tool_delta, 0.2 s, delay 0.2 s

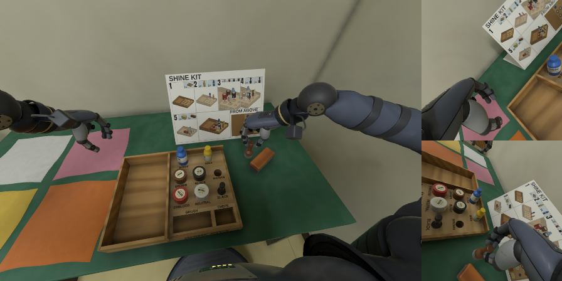R 137 385 328, 0 100 0, -86 0 50, 11, tips 16 32 124, 23 58 126, 6 58 125, -10 43 56, -22 42 51. L -331 341 296, 0 100 0, -13 0 -99, 36, tips 15 -21 125, 24 -72 125, 6 -72 126, -10 -40 66, -21 -39 59. Base. Head -12 49. Camera 543, 0 75 66, 100 0 0

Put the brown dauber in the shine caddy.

R565552501499501482489t501509498i499495499m500495498r500500500l500500500 L500500500t500500500r500500500l500500500 B500500500
